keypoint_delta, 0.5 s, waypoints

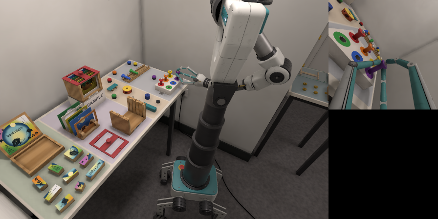R 123 704 1142, -80 5 59, 49 -50 71, 18, tips 0 -14 199, 14 8 199, -13 9 199. Base. Camera 1595, 3 68 74, 100 -4 0

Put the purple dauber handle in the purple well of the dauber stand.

R500514500508493510493508489t500518494i472485487m526486488 B500500500
